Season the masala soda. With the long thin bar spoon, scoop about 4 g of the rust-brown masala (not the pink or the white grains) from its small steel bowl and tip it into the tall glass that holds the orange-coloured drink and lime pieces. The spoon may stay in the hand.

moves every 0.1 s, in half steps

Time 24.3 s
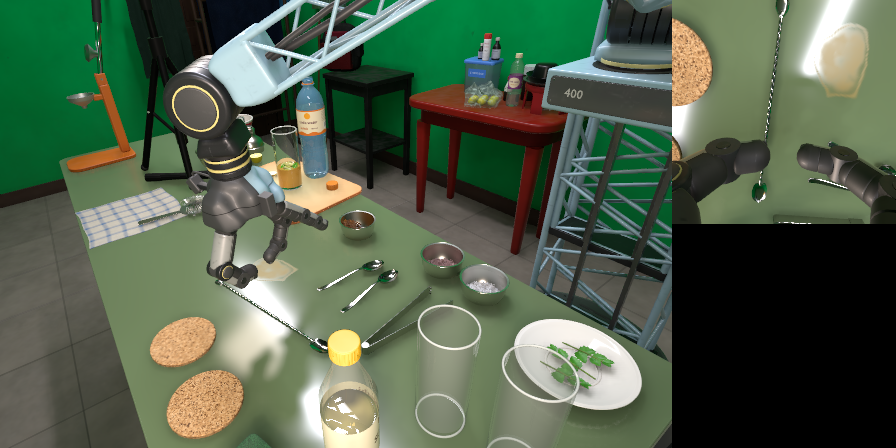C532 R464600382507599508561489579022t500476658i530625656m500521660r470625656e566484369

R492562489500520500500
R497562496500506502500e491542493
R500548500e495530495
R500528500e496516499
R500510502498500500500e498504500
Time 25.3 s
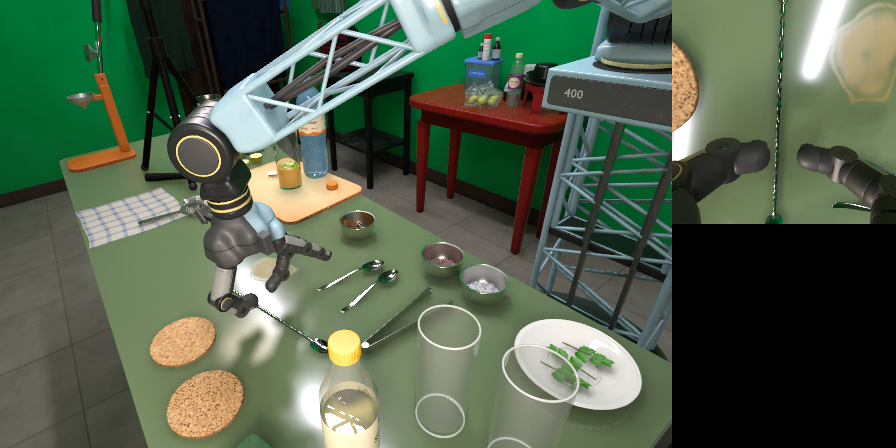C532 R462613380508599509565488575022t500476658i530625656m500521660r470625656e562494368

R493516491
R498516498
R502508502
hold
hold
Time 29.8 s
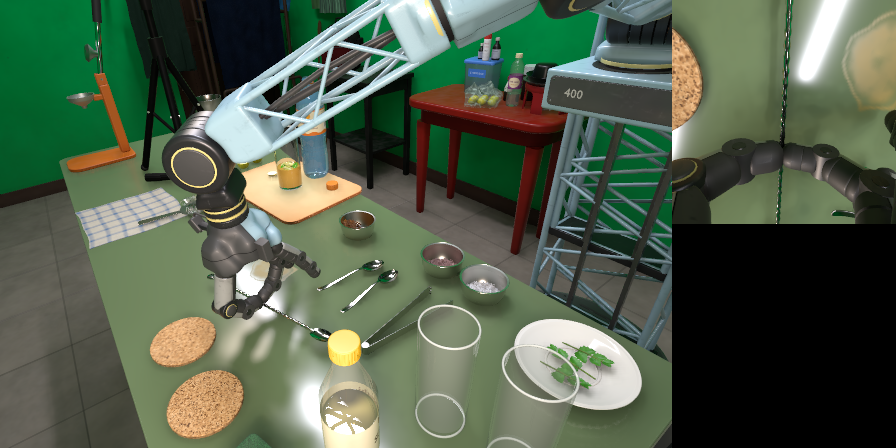C532 R462613380508599511558487581000t500488658i530597675m500507660r470600674e561496369

R518420510493440505500
R529424518493428505500i500498501m500479486r500496501e541398504
R542444528495424505500e542402508
R549462533496424503500r500497501e540408514
R553468533498424502500
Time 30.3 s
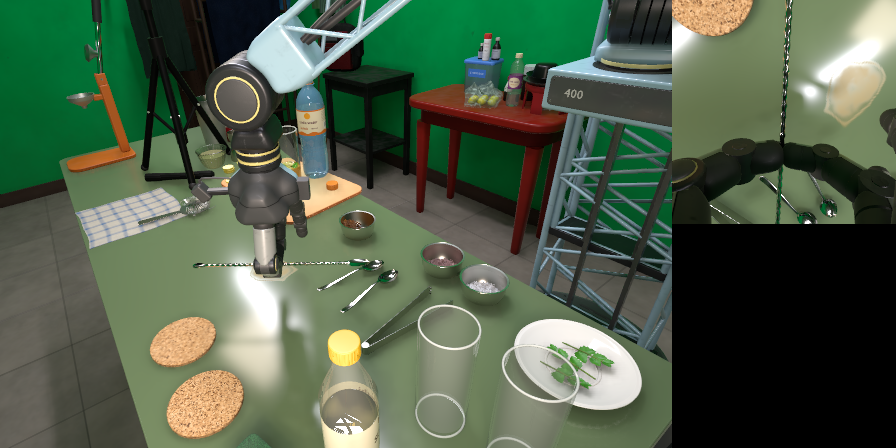C532 R471598386498600506497494600000t500488658i530595676m500507661r470595676e571471371

R554472537499424504500
R554474537499424504500
R554474539499422504500
R554474539498422502500
R556474538498422502500
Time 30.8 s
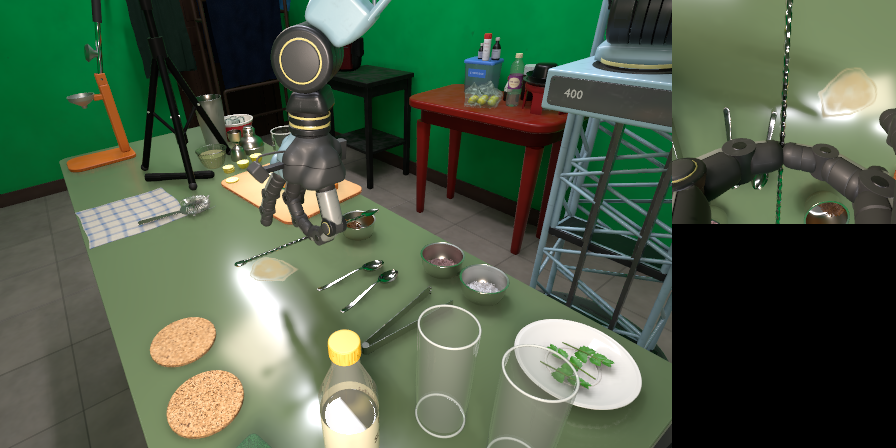C532 R485591395491600500433494574000t500488658i530595676m500507661r470595676e577447384

R556476538498422502500
R560482540498422500500e502430587
R561490544496422499500e497440589
R563498545496422499500
R565504547496422499500
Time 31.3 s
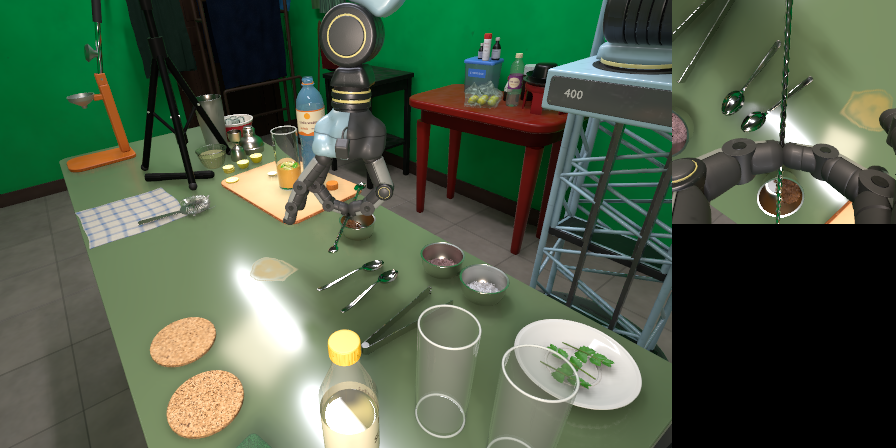C532 R502589406493599491401494513000t500488658i530595676m500507661r470595676e577429407

R567506547497420496500
R568506549497420496500
R570508548495418497500
R572508550495416495500
R575510554495412495500
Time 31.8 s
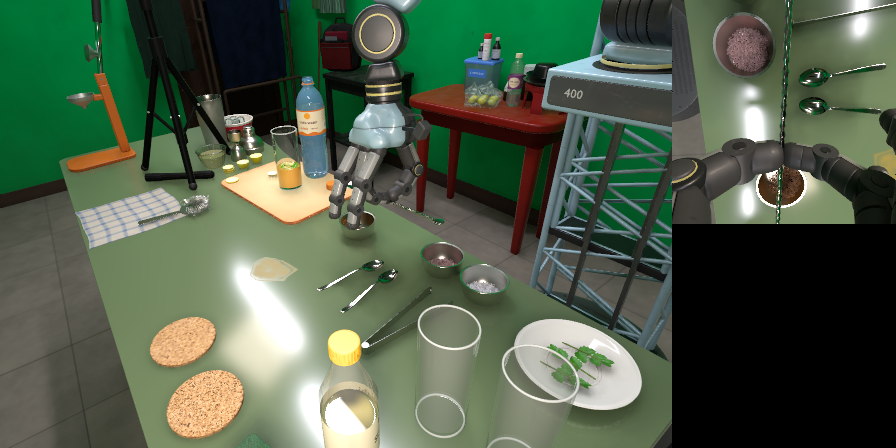C532 R520591418504599486418495442000t500488658i530595676m500507661r470595676e574421430

R576510554495408497500
R578510553495408497500e496490553
R571514546495420495500
R558522538497434492500
R536524525499458492500
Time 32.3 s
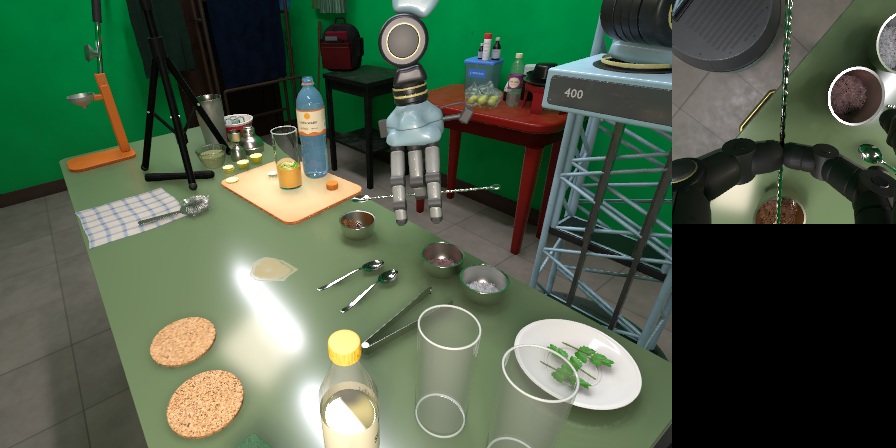C532 R538595430516598489476493403000t500488658i530595676m500507661r470595676e572420444

R516520514499478494500
R505512503
R500504502500500498500
hold
hold
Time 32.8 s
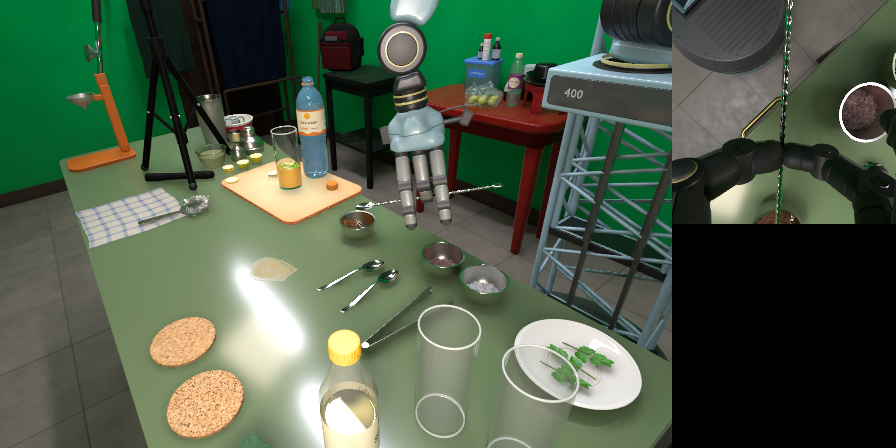C532 R540597431519598489481493402000t500488658i530595676m500507661r470595676e569422445

R496486499496500488500
R492472499494502475500
R482460503491502463500
R476452503487504453500
R468448505484504448500
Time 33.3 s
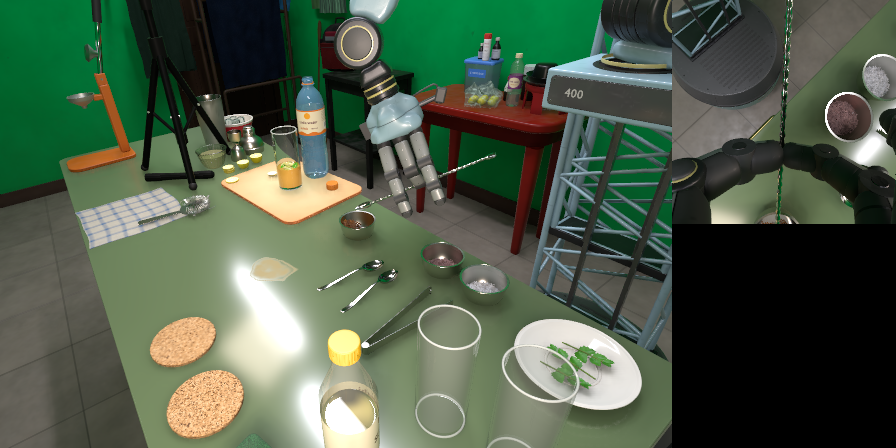C532 R536587431545588482477492403000t500488658i530595676m500507661r470595676e564425449

R463450507484504446500
R463458507485504450500
R467468507488502457500
R476478503491502469500
R488490502495502482500
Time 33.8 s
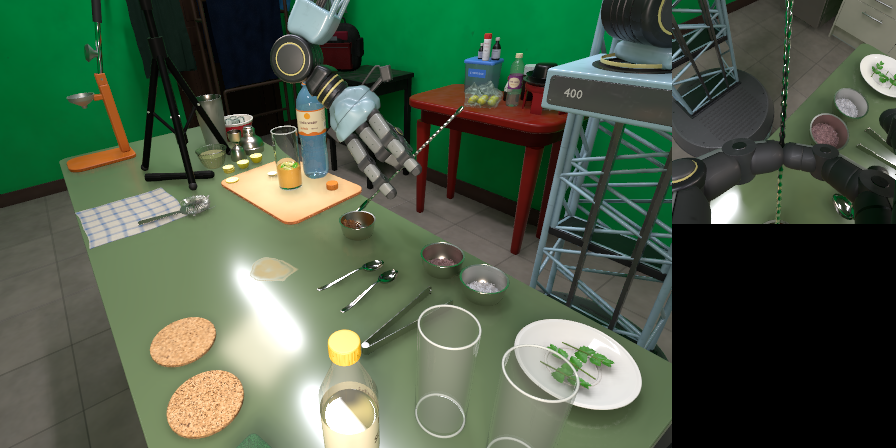C532 R529578432571565472471491405000t500488658i530595676m500507661r470595676e549439455

hold
hold
hold
R498524500498502498500
R498548500495504497500
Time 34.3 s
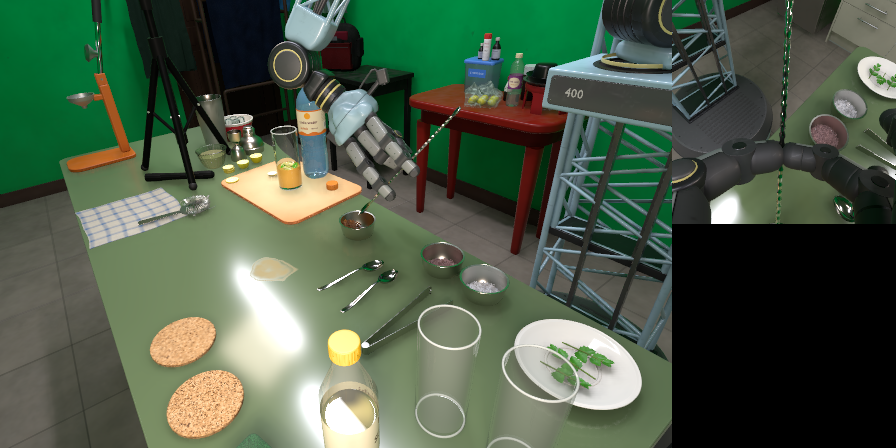C532 R529581432572563471470490405000t500488658i530595676m500507661r470595676e547442456

R496558503495504497500e468542505
R496554501498502502500e477532497
R506544497503502518500
R512538496504500530500
R512528500505500536500
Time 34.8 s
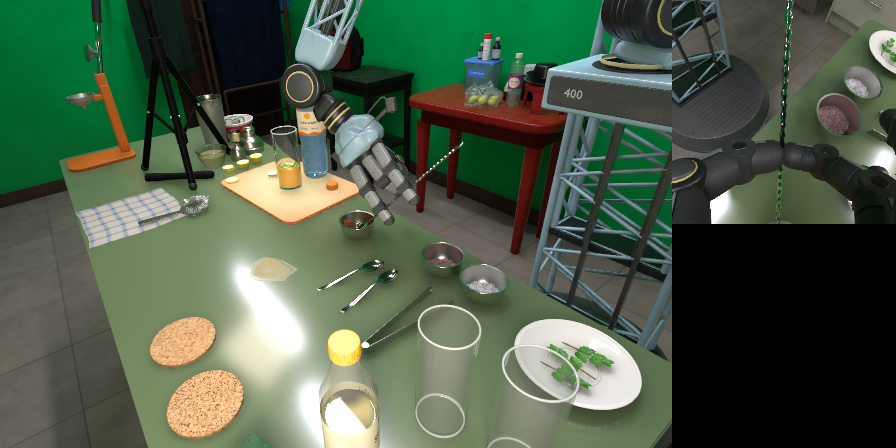C532 R530594432564571470470487406000t500488658i530595676m500507661r470595676e544446456

R506526501507500533500
R502524500506500529500
R504522499506500527500
R514524498505500532500
R522526497505500536500
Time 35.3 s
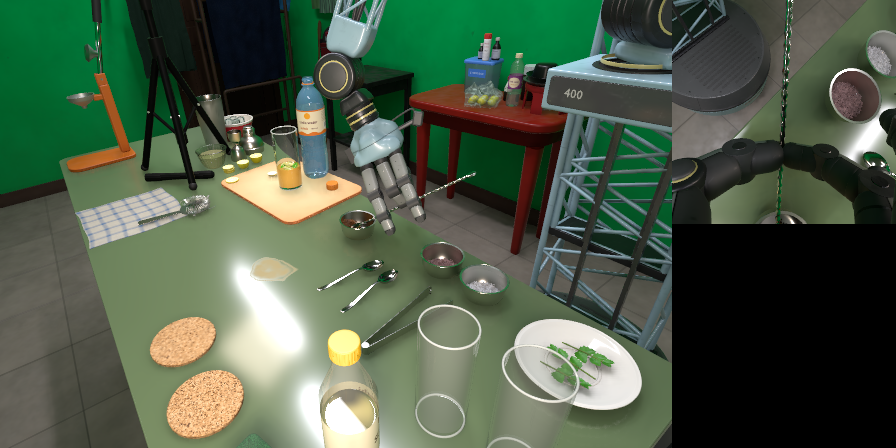C532 R531601432542587474474484405000t500488658i530595676m500507661r470595676e551437454

R526526496507500537500
R525524494507500537500
R520522495505500534500
R512518500504500528500
R504510501503500518500
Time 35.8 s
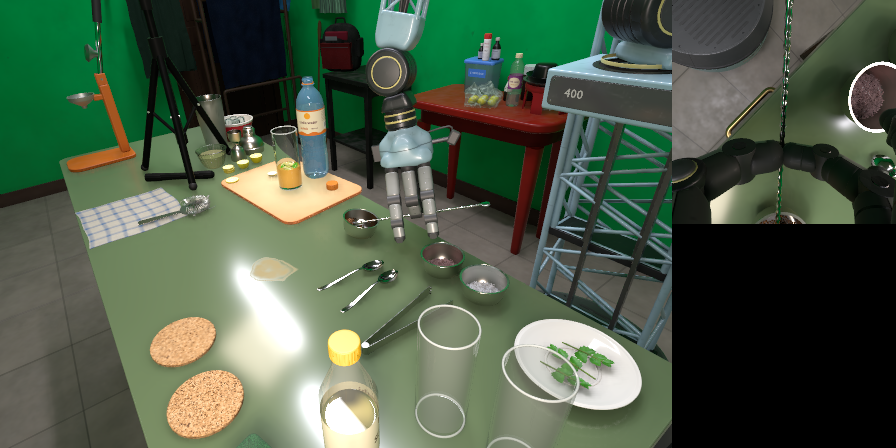C532 R535607431516596478479482404000t500488658i530595676m500507661r470595676e558430456

R498502500503500510500
R494496501
R494496501501500504500t500512492m500479484
R498496500501500506500
R502494500501500508500
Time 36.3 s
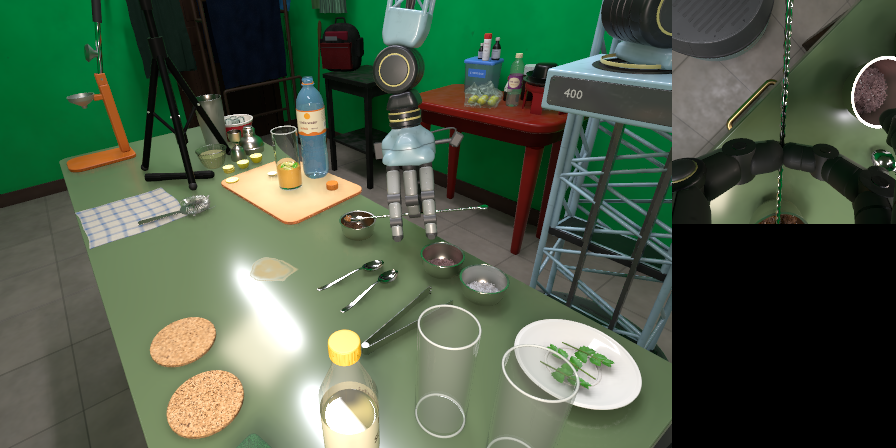C532 R534606431510597480480482404000t500488658i530595676m500507661r470595676e560429456

R504494497501500508500
R506496499501500506500
R508496501501500506500
R510490499501500508500
R508482501502502512500
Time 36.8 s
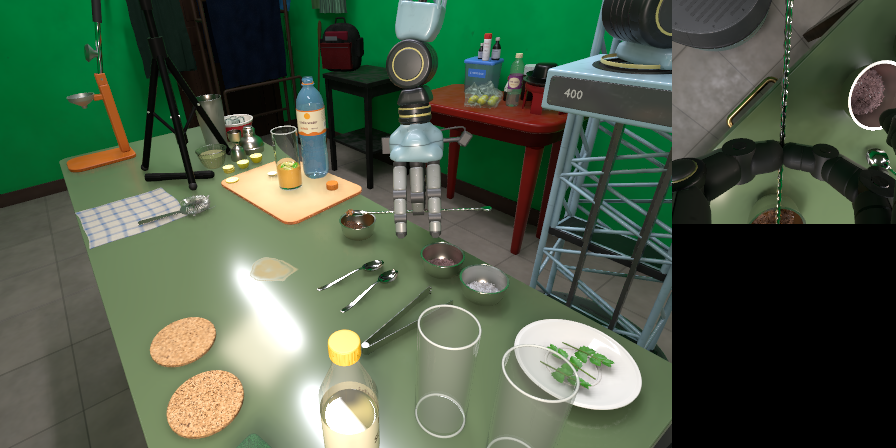C532 R536604431504598481481482404000t500488658i530595676m500507661r470595676e563426457

R501474508502502512500
R488466516501504510500
R475458524501508508500
R462450534503512508500
R452446543503516506500
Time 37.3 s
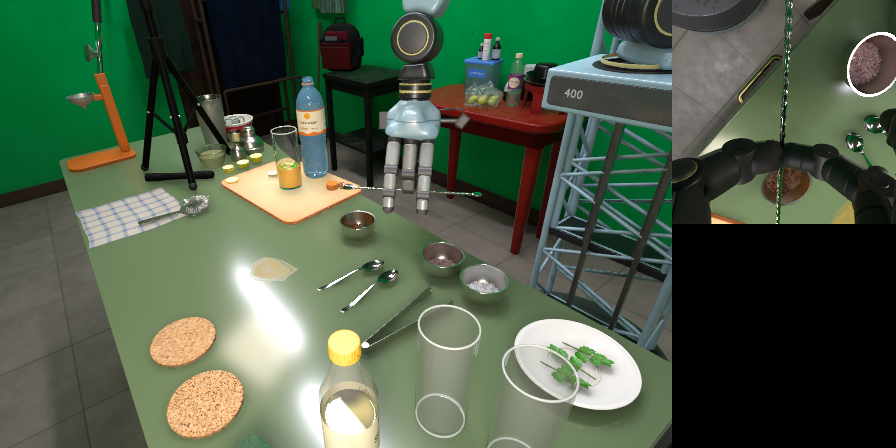C532 R530594437494598483476482405000t500488658i530595676m500507661r470595676e573419459

R446444548503518506500
R445446552503518506500e537476493
R445448554503518508500e533478493
R443450555503518508500e529482494
R444456559503520506500e520490497
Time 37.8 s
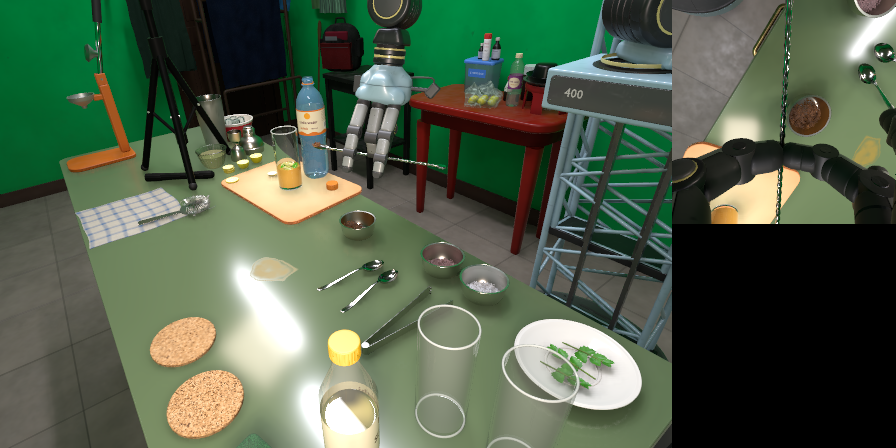C532 R515580451486598487461482410000t500488658i530595676m500507661r470595676e582412458

R442460559503520504500e510494499
R442470557501520504500e496502501
R440480557500520502500e484510502
R442492557500518500500
R442498557500518498500
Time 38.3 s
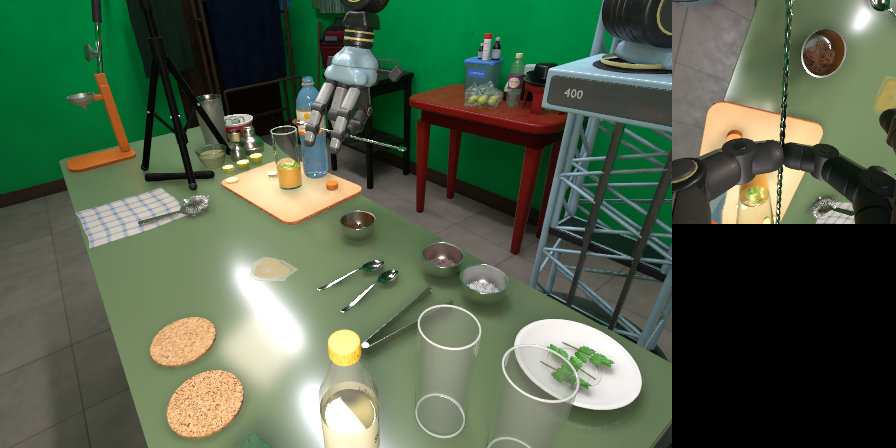C532 R500575467483598489446482418000t500488658i530595676m500507661r470595676e581413459

R450500548500516498500
R459500538500514498500
R473500526500510500500
R484500518
R491498509
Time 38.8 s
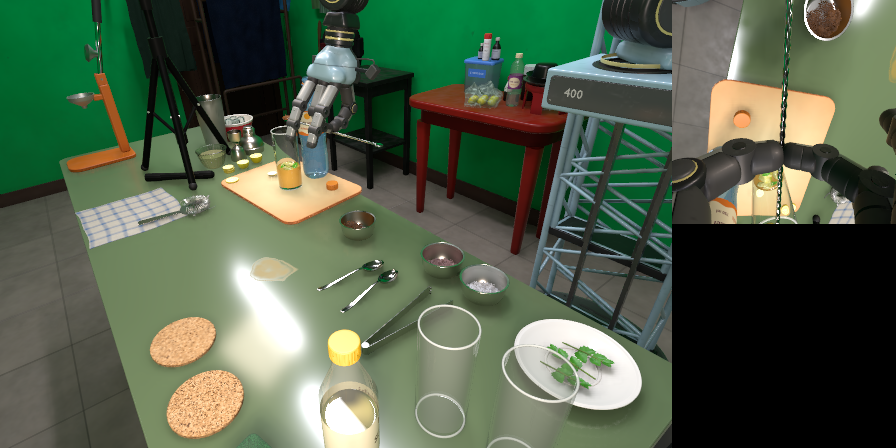C532 R492575475483598490439482423000t500488658i530595676m500507661r470595676e575417461

hold
hold
hold
hold
hold
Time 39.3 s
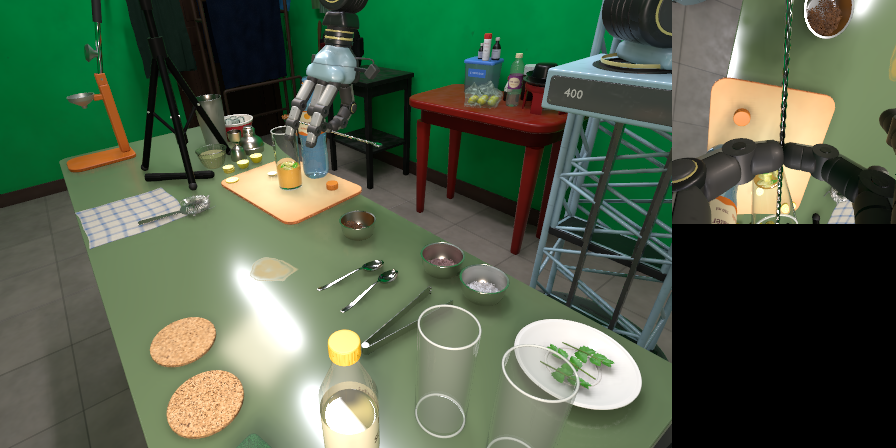C532 R492575475483598490439482423000t500488658i530595676m500507661r470595676e575417461

R495492495495506495500
R490484489486512488500
R480470485474518477500
R469460484465526469500
R460452486460532463500
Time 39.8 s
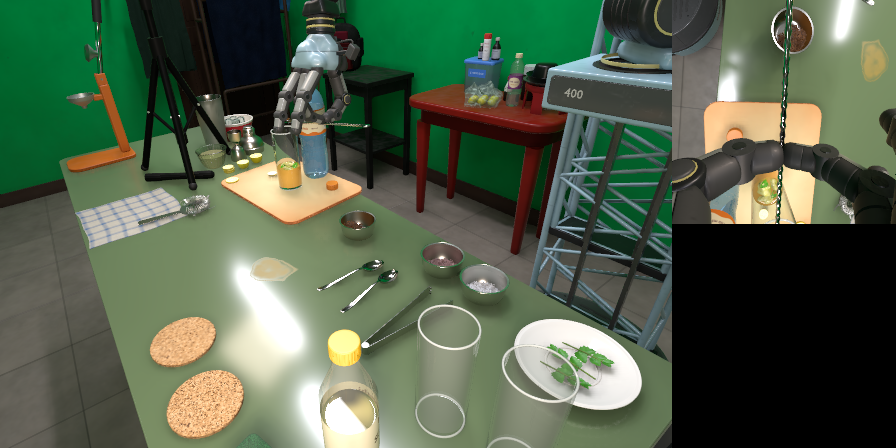C532 R488568471497596473424481438000t500488658i530595676m500507661r470595676e571420464

R452452491456534464500
R447452498453538468500
R442456506452542475500
R443458512454542478500
R448464518457540480500e466546557
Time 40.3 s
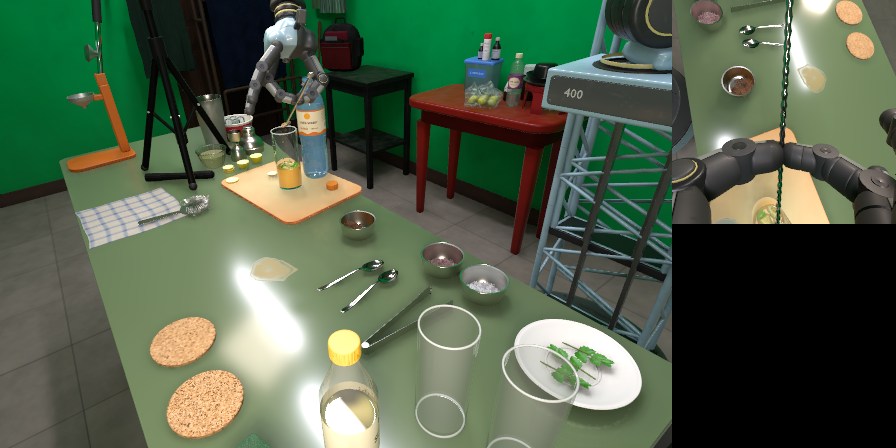C532 R474556471504579438404485475000t500488658i530595676m500507661r470595676e559431477

R460474518465532485500
R474484514477522491500
R490482501488510498500
R504480485
R527478462498494500500
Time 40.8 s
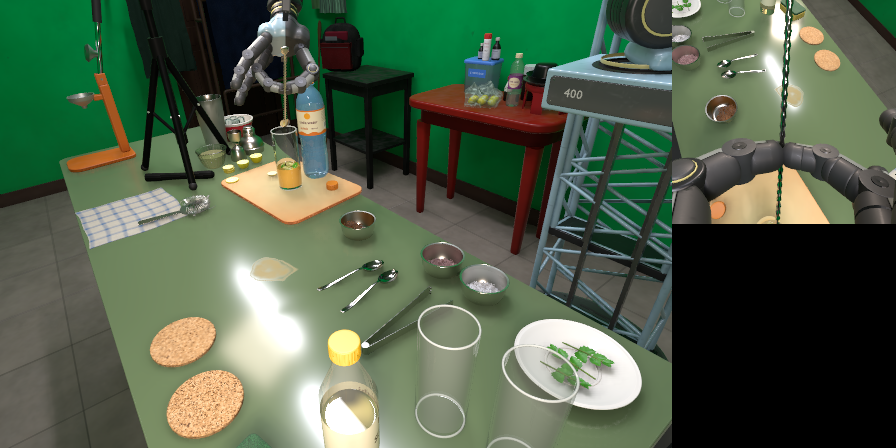C532 R470551471499569427401487489000t500488658i530595676m500507661r470595676e556436483

R550480442498488498500
R576494422498482498500
R592512408498478498500
R599536405496472499500
R598552411495468497500
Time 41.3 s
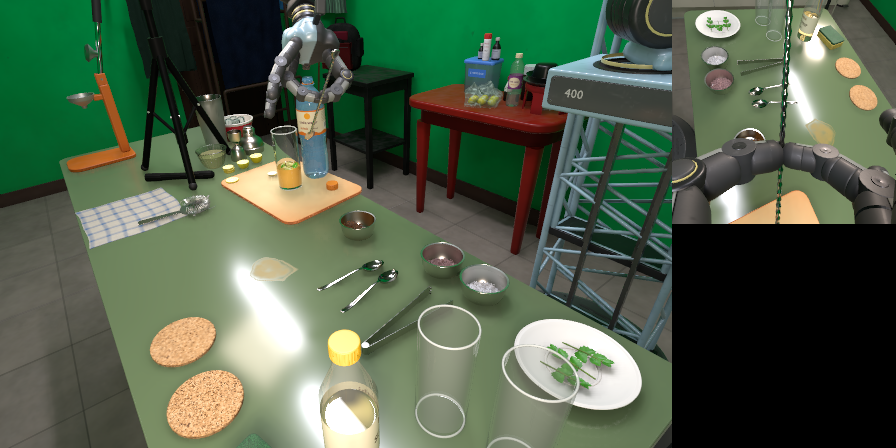C532 R492553449513567427405487471000t500488658i530595676m500507661r470595676e563428476

R595566415495466497500e481510468
R591572418495466497500
R589574420497466496500
R582570425497468496500
R573560433498474498500
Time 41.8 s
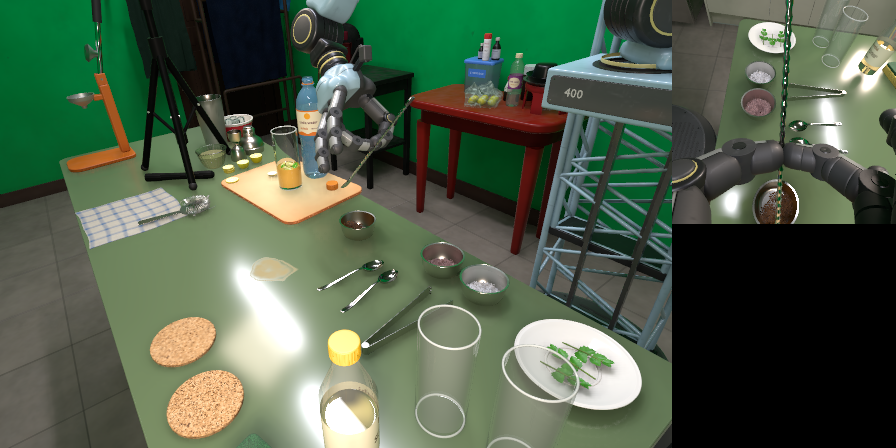C532 R515571429536563432417488445000t500488658i530595676m500507661r470595676e557432469

R560550439500480500500
R544534455500488500500
R526522472500494500500
R512510488
hold
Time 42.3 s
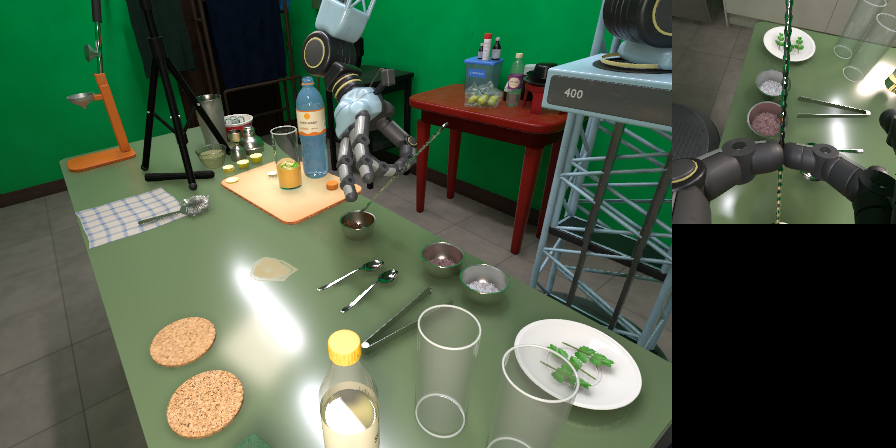C532 R523578420541563434422488439000t500488658i530595676m500507661r470595676e554435464

hold
hold
hold
hold
R500502500
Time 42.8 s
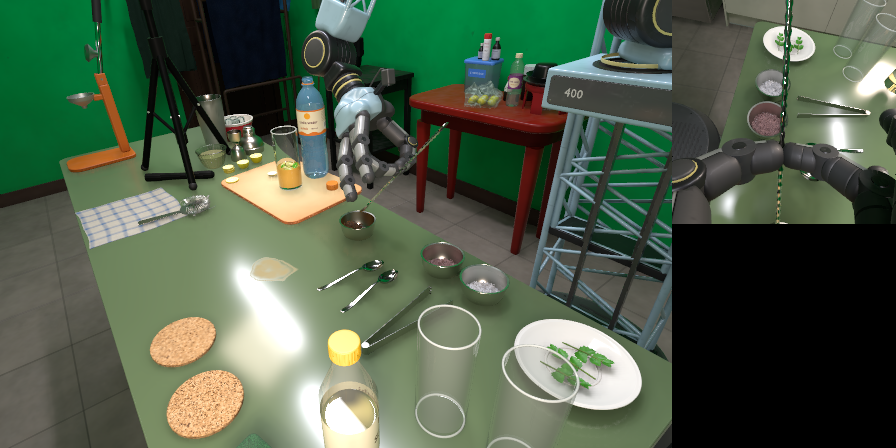C532 R523578420541563434421488439000t500488658i530595676m500507661r470595676e554435464

R498524500498502500500
R498546500494506501500
R496556503
R499552504498502502500e472534504
R504544497510502511500
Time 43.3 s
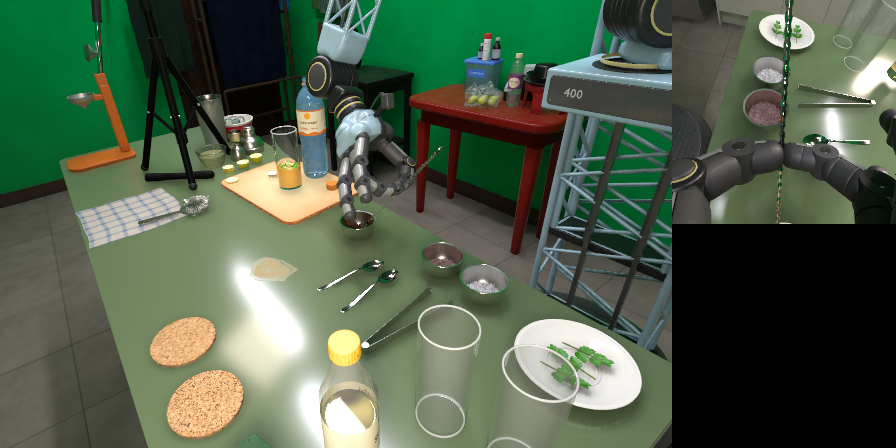C532 R523590421539562432420486442000t500488658i530595676m500507661r470595676e547442467

R509538491519502521500
R509528493524500527500
R507526495524500525500t500512493m500478483
R502526498521500521500
R502524498519500519500
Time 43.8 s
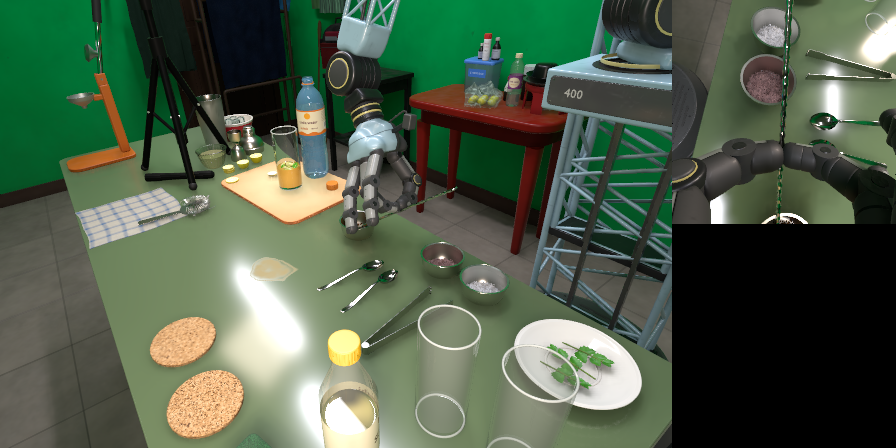C532 R524598419524580445423481439000t500488658i530595676m500507661r470595676e552436460

R511524492522500523500
R518526483526500527500
R521526481528500528500
R519524481526500527500
R514522488524500525500
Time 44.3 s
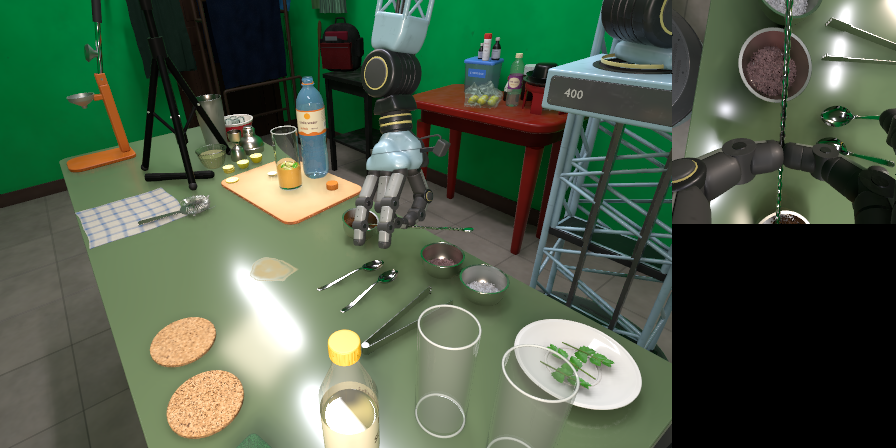C532 R527605416504593465428478435000t500488658i530595676m500507661r470595676e558431452

R509518493519500521500
R504510497512500512500
R498502502507500505500
R496498503505500503500
R496496503
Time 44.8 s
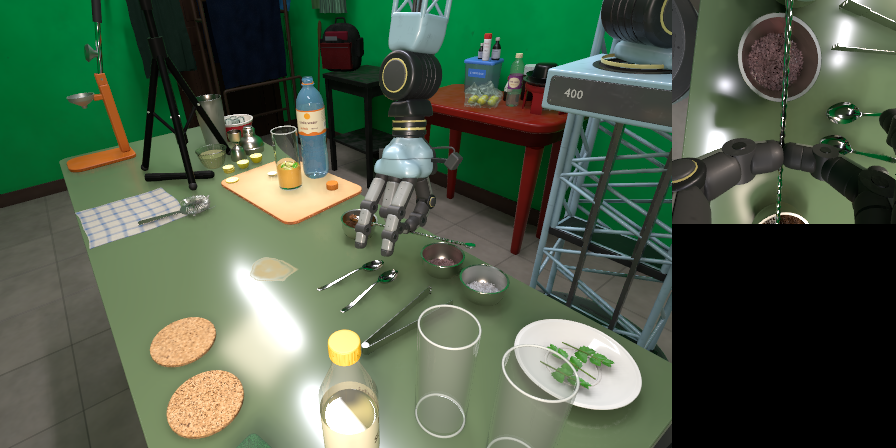C532 R527607416496596473429478433000t500488658i530595676m500507661r470595676e559429451

R498494502503500504500
R502494500505498507500
R506496497507500507500
R504496497
R505494493505500503500
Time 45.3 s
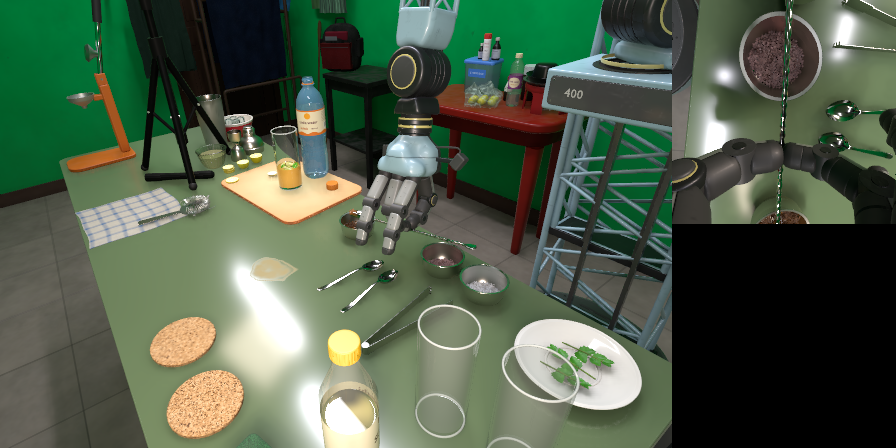C532 R528606416492597477430478432000t500488658i530595676m500507661r470595676e561428451

R507492493505500505500
R506484497507500507500
R501476506507500509500
R490464516507498507500
R481458533505498505500
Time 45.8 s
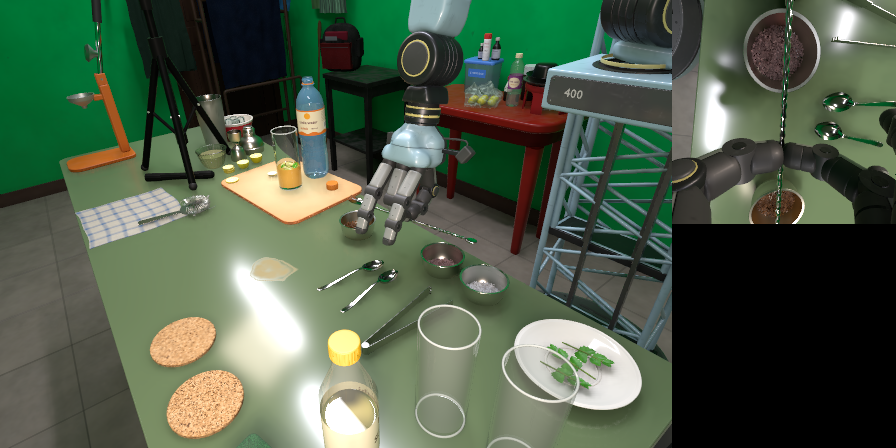C532 R527599418486597482432478430000t500488658i530595676m500507661r470595676e567423448

R466452547505498505500
R459450563505498505500
R454446571505498505500e545474475
R452448576505498505500e538478484
R451450578507498505500e530482498
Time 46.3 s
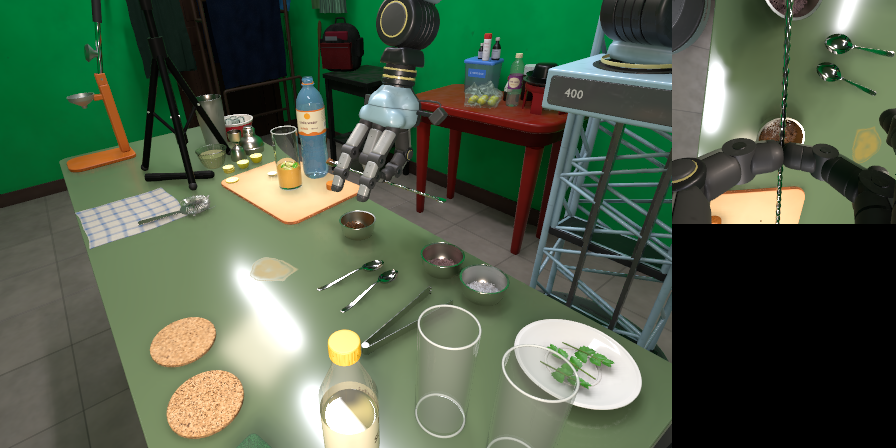C532 R516586435482597485435477428000t500488658i530595676m500507661r470595676e579415442

R451452580507496505500e521486507
R451456580505496505500
R453464580505498503500
R449474582504498501500
R449480580
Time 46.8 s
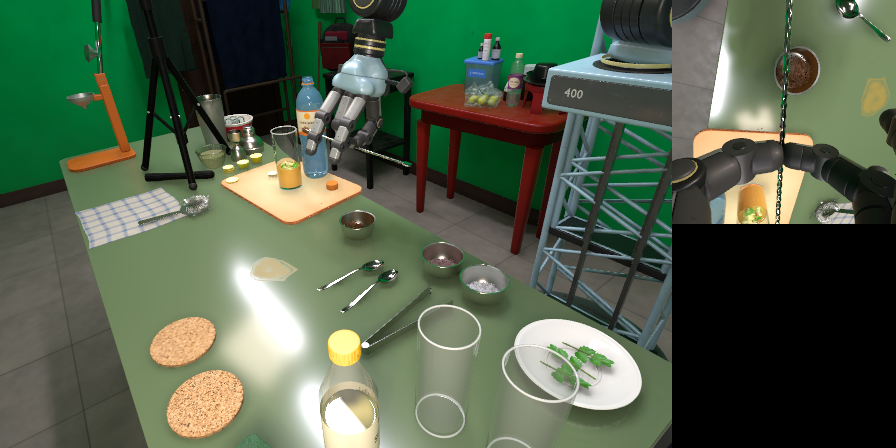C532 R503577456480597488438478425000t500488658i530595676m500507661r470595676e581413447

R451490578500496500500
R454496573
R461500564498498498500e469520523
R469500551
R479500533
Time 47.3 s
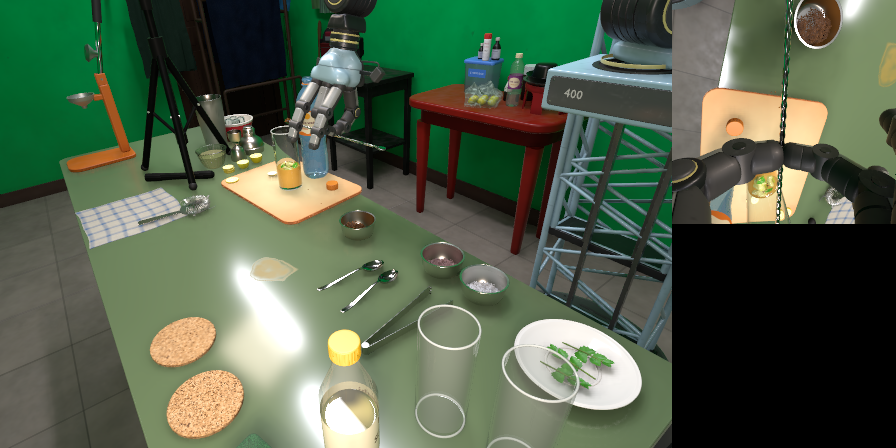C532 R493576472481597487439478424000t500488658i530595676m500507661r470595676e574418454

R487500522
R494500511
hold
hold
hold
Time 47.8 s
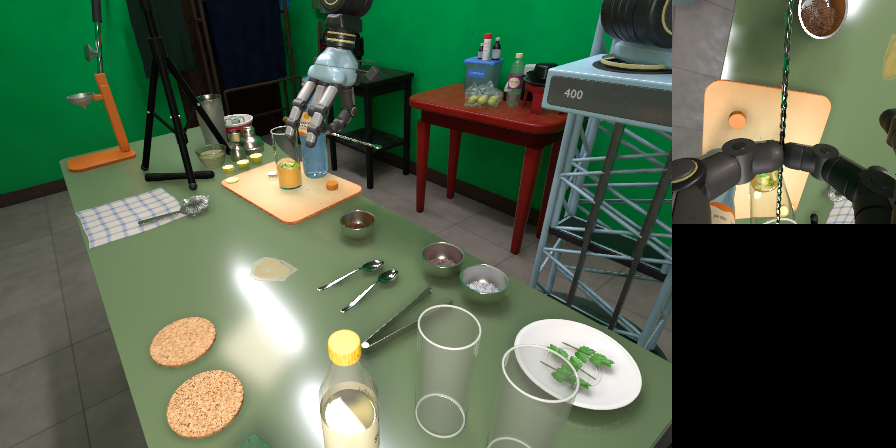C532 R492576475481597487439478424000t500488658i530595676m500507661r470595676e573419455

R500500500500498500500
hold
hold
hold
hold
